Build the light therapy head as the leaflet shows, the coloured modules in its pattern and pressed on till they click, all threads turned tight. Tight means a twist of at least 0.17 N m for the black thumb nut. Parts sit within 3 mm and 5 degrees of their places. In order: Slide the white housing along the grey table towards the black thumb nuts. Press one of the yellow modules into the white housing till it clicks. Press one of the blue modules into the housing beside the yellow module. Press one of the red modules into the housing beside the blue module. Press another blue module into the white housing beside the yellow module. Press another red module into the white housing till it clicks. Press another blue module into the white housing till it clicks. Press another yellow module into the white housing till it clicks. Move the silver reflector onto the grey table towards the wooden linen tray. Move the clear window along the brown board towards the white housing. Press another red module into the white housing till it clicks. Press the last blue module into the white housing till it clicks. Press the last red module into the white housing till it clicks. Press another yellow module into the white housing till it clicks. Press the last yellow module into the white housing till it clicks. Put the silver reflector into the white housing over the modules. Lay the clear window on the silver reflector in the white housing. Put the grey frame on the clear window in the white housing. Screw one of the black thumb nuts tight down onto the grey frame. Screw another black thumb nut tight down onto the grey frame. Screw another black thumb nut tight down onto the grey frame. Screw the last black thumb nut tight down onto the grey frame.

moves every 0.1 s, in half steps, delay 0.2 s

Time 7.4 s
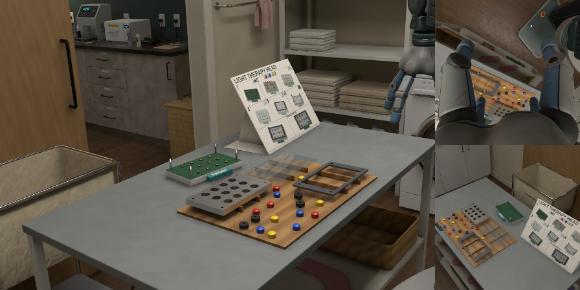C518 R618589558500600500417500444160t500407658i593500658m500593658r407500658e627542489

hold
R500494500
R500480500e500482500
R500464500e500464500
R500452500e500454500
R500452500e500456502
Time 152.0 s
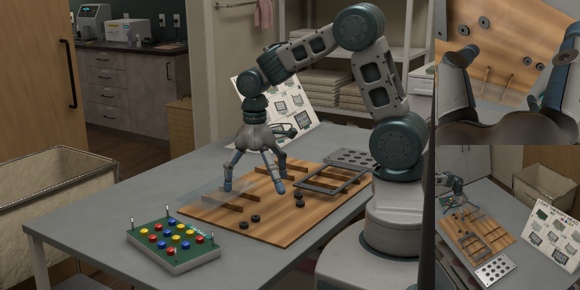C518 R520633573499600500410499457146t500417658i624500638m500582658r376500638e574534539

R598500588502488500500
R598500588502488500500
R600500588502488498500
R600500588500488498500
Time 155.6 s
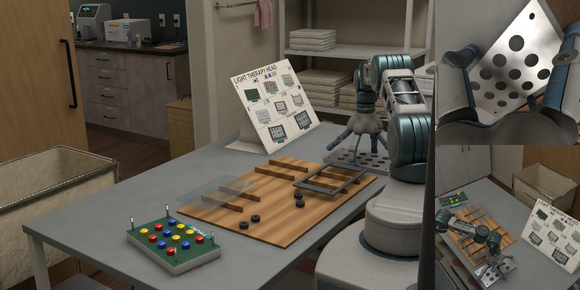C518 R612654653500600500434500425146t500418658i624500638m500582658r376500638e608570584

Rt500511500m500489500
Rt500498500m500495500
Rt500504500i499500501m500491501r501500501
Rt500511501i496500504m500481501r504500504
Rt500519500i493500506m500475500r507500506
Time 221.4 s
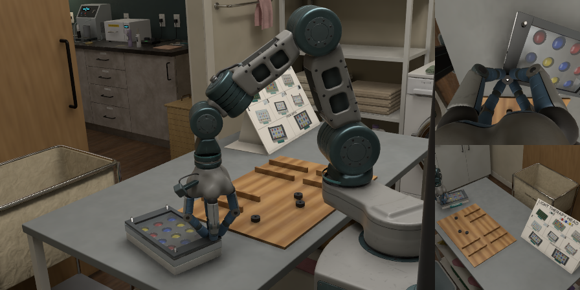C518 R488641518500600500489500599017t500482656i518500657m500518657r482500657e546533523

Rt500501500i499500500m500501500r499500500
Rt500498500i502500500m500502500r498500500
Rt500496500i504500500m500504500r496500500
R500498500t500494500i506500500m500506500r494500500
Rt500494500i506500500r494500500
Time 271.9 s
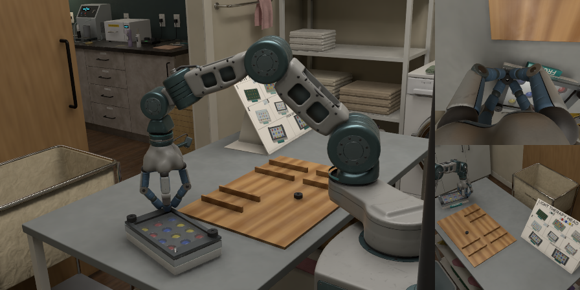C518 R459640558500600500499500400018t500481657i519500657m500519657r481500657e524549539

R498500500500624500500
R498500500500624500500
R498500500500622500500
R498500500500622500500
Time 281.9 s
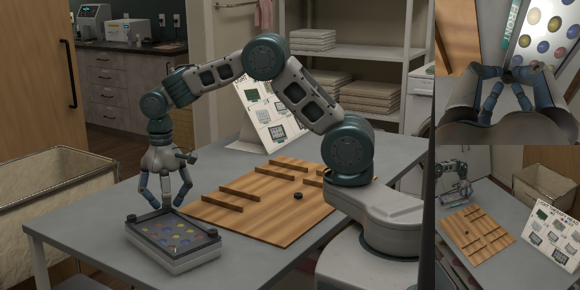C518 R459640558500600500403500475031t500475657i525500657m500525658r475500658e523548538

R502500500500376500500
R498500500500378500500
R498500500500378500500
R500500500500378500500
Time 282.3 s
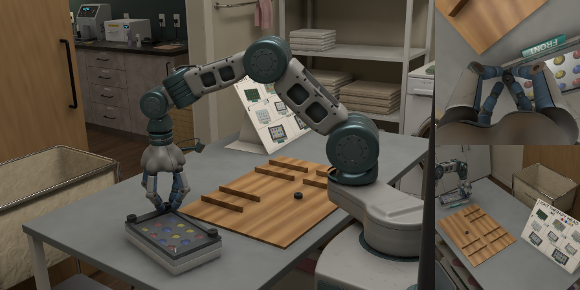C518 R459640558500600500459500409031t500475657i525500657m500525658r475500658e524549539

R502500500500376500500
R500500500500376502500
R500502500500384502500t500505500i495500500m500495500r506500500e505510505
R500502500500416500500
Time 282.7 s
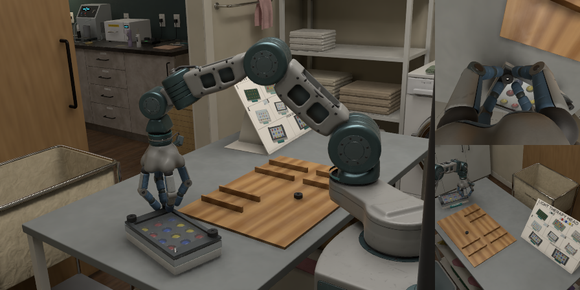C518 R459640558501600500546499411031t500475657i525500657m500525658r475500658e524550539

R500502500500452500500t500505500i495500500m500495500r506500500
R500502500500480500500t500505500i495500500m500495500r506500500
Rt500505500i499500500m500499500r501500500
Rt500502499i496500498m500495498r505500498
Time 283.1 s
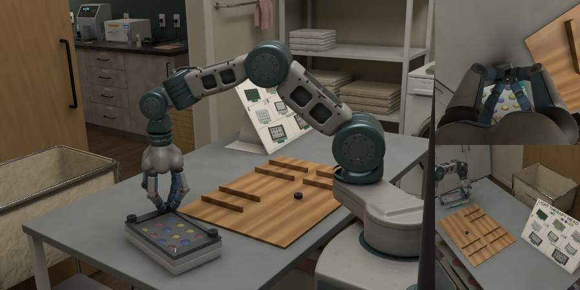C518 R459641558500600500589499455022t500480657i521500658m500521658r480500658e524552540

Rt500505497i490500495m500490495r511500494
Rt500509494i485500492m500484491r517500491
R500500500500528500500i485500492m500484492
R500500502500574500500
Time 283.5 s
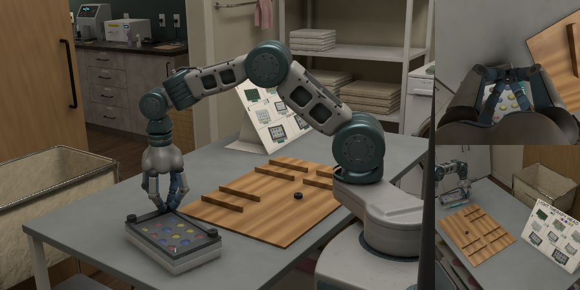C518 R459641558500600500590500457019t500481657i519500657m500520657r481500658e524552540

R500500502502608500500i486500493m500486493
R500500502502622500500
R502500500500624500500
R502500500500624500500
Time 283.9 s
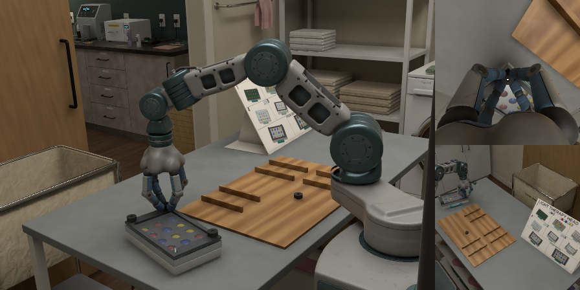C518 R459641558500600500553500415018t500482656i519500657m500519657r482500657e524551540

R502500500500624500500e500498500
R500500500500624500500
R502500500500622500500
R500500500500622500500
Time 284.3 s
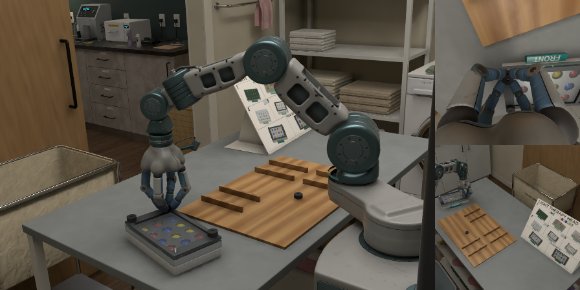C518 R459641558500600500466500406018t500482656i519500657m500519657r482500657e524550539

R500500500500624500500
R500500498500624500500
R500500498498624500500
R500500500498622500500e498500500
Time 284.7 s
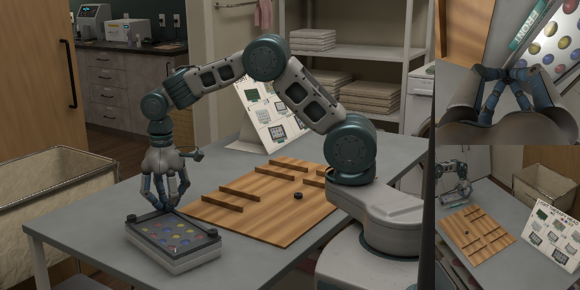C518 R459641558500600500405500468018t500482656i519500657m500519657r482500657e523548538

R500500498500622500500
R500500498500624500500
R498500500498624500500
R498500500498622500500
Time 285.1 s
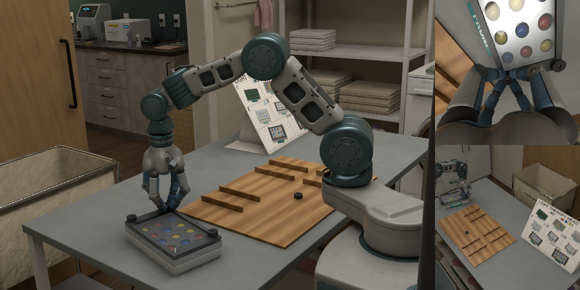C518 R459641558500600500416499554018t500482656i519500657m500519657r482500657e523547538

R498500500500622500500
R498500500500624500500
R498500500500624500500e496498497
R498500500500622500500
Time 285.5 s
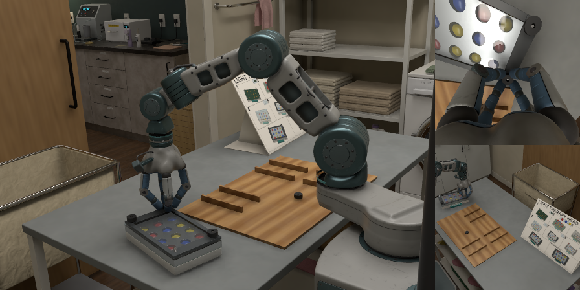C518 R459641558500600500489500599018t500482656i519500657m500519657r482500657e521546536

R498500502500622500500
R498500502500624500500
R498500502500624500500
R500500502500622500500
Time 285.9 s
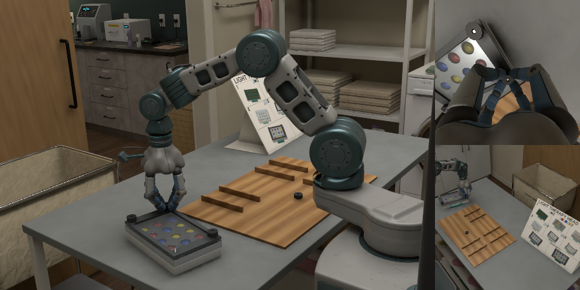C518 R459641558500600500571500570018t500482656i519500657m500519657r482500657e520545535

R500500502502602500500t500504498i493500497m500492497r508500496
R500498502502566500500t500501500i499500500m500501500r499500500
R500498500500504500500t500498500i502500500m500502500r498500500e505500505
R500496500500436500500t500496500i504500500m500504500r496500500e508504510
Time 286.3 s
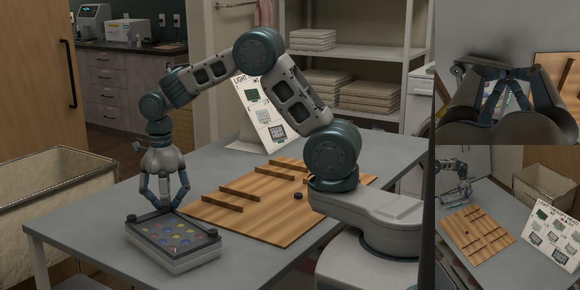C518 R459641558500600500600500499019t500482656i519500657m500520657r481500658e519544534

R502496500500392500500t500496499i504500499
R500496498500378500500t500497500
R500500500500378500500m500502500r497500500
R502500500500378500500t500499501i501500501
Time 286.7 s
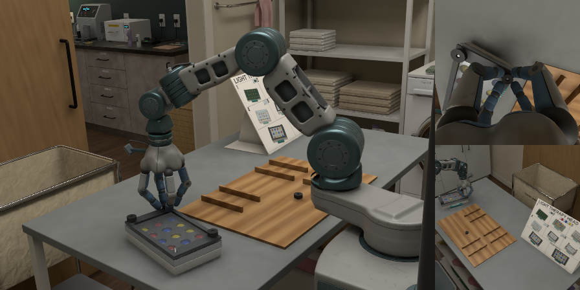C518 R459640558500600500589500546027t500477656i523500657m500523658r477500658e520544534

R502500500500376500500t500498501i501500501
R500500500500376500500
R500500500498376500500i501500500
R500500500498378500500
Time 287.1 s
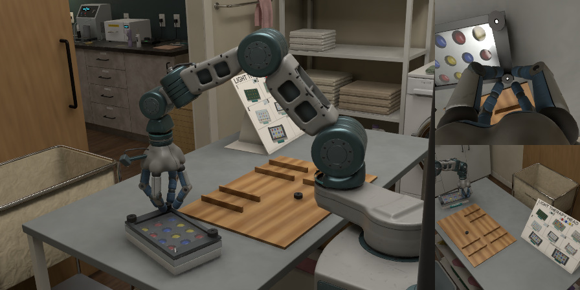C518 R459640558500600501519500598030t500475657i525500657m500525658r475500658e521545536

R500500500500378500500e507510509
R500500500500376500500
R500500500500376500500
R500500500500378500500
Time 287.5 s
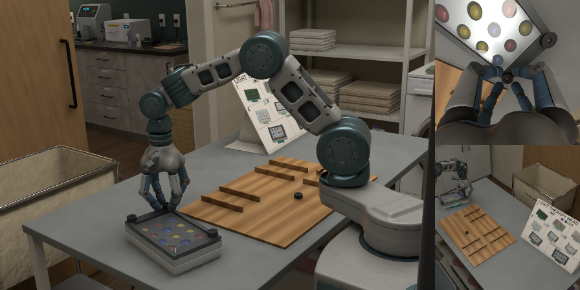C518 R459640558500600500435500576031t500475657i525500657m500525658r475500658e522546537

R500500500500378500500
R500500500500378500500
R500500500500378500500
R500500500500376500500
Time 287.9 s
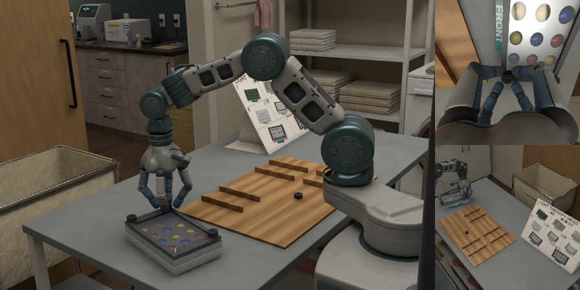C518 R459640558500600500400500497031t500475657i526500657m500525658r475500658e523547538

R500500500500376500500
R500500500500378500500e507512505
R500500500500378500500
R502500500500376500500
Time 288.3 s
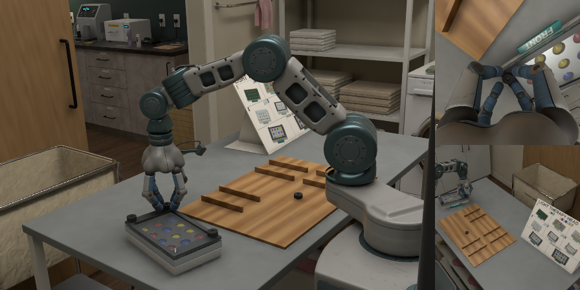C518 R459640558500600500440500420031t500475657i526500657m500525658r475500658e523548539

R500500500500376500500
R498500500500378502500
R500500500500378502500
R502502500500376500500
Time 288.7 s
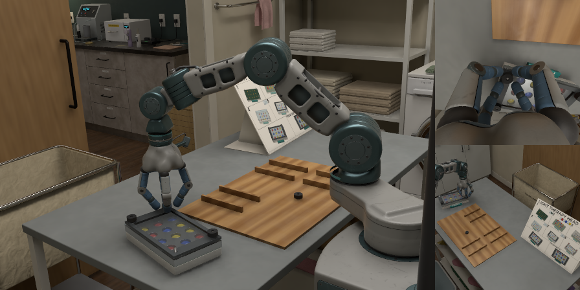C518 R459640558500600500525500403031t500475657i526500657m500525658r475500658e524550540

R500502500502398500500t500505500i495500500m500495500r506500500
R500502500500436500500
R500502500500470500500t500505500m500495500r506500500
R500502500500490500500t500505500i495500500m500495500r506500500
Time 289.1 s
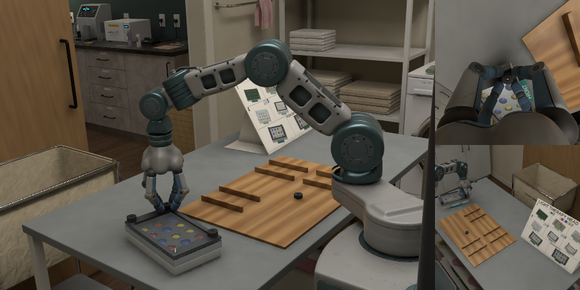C518 R459641558500600500586500450027t500477657i523500657m500523658r477500658e524551540

Rt500499500i495500500m500499500r501500499
Rt500503498i496500498m500495497r505500497
R500502500500500500500t500507496i490500495m500489494r511500494
Rt500510496i488500493m500486493r515500493
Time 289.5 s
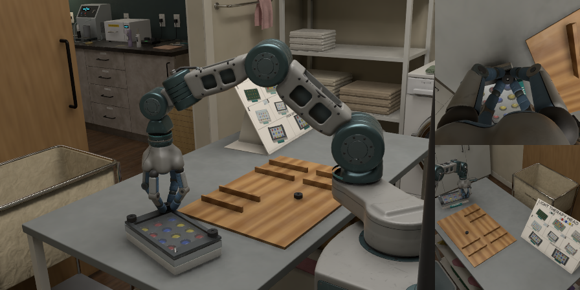C518 R459641558500600500590500457023t500479658i521500658m500521658r480500658e524551540

R500500500500508500500i487500493
R500500500500548500500t500513494i480500489m500479489r521500489
R500500500500590500500t500515492i477500487m500476487r524500487e502500500
R500500500500610500500t500516491i476500486m500475485r525500485
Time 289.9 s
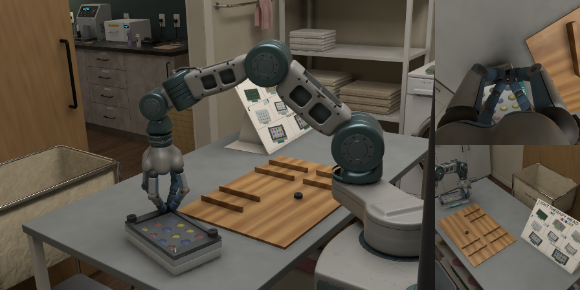C518 R459641558500600500588500452020t500481657i520500657m500520657r481500657e524551540

R500498500500614500500t500518490i473500484m500472483r528500483
R500498500500616500500t500519489i470500481m500469480r531500480
R500498500500616500500t500520488i469500480m500468479r532500479
R500498500500614500500
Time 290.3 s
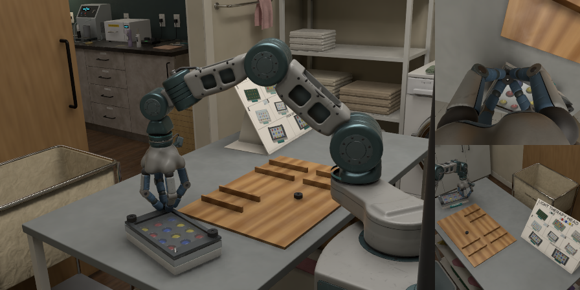C518 R459641558500600500528500404018t500482656i519500657m500519657r482500657e524551540

R500498500500614500500
R500498500500616500500e498500500
R500498500500616498500
R500498500500616500500
